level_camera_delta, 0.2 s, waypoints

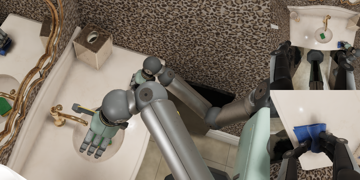R 88 1430 679, -14 99 5, -95 -15 27, 23, tips 0 -21 145, 23 19 146, 0 20 147, -23 19 146. L -64 924 301, -24 97 9, 32 0 95, 126, tips 0 76 145, 23 -74 147, 0 -74 147, -23 -74 147. Camera 2349, 4 91 42, 100 -4 0

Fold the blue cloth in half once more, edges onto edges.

R513499496500500499506t500496500i500504500m500504500r500503500 L500500499499500500500
